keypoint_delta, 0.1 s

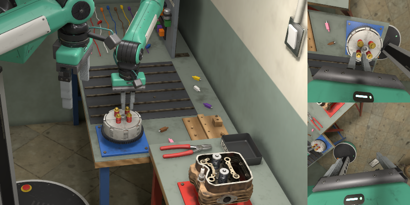R -141 636 978, 0 100 0, -20 0 -98, 110. L -37 1007 1456, 0 100 -1, -98 -1 -18, 17. Base. Camera 1138, 3 56 83, 100 -5 0

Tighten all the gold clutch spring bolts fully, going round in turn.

R500500501500500499500500499 L500501500499501500499500500 B500500500
